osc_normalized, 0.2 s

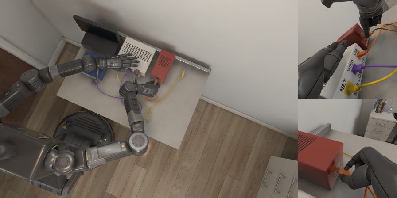R 555 -456 50, 53 -8 -84, -3 -100 8, 4, tips 18 34 124, 16 60 125, 7 46 62, -10 43 56, -22 42 51. L 582 -249 68, 26 -34 -91, -38 83 -42, 29, tips 55 -104 75, 26 -143 97, 4 -153 102, -18 -145 97, -40 -123 85. Base. Camera 271 -523 1363, 14 5 -99, 35 -94 0

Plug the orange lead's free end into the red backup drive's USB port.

[0.003, -0.001, 0.000, 0.000, 0.000, 0.000, 1.00, 0.000, -0.016, 0.010, 0.000, 0.013, 0.010, 0.000, 0.000, 0.000, 0.000, 0.000, 0.000, 0.000, 0.000, 0.000, 0.000, 0.000, 0.000, 0.000, 0.000, 0.000, 0.38, 0.000, 0.000, 0.000, 0.000, 0.000, 0.000, 0.000, 0.000, 0.000, 0.000, 0.000, 0.000, 0.000, 0.000, 0.000, 0.000, 0.000, 0.000]
